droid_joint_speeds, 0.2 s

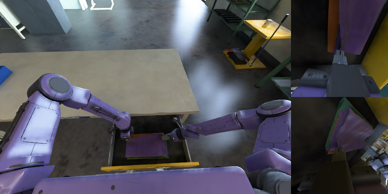R joints 83 50 34 110 46 -4 58, 332 -140 702, 9 65 -76, -55 67 51, 2. L joints 98 10 31 104 -66 -39 -5, 337 104 710, -20 0 -98, -98 1 20, 2. Torso joints 769. Base. Head -3 54. Camera 123 -4 1475, 58 -3 -81, -5 -100 0

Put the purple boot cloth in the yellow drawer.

[0.00, 0.00, 0.00, 0.00, 0.00, 0.00, 0.00, 1.00, 0.00, -0.01, 0.00, 0.00, -0.01, 0.00, 0.01, 1.00, 0.000, 0.000, 0.000, 0.00, 0.00, 0.00]
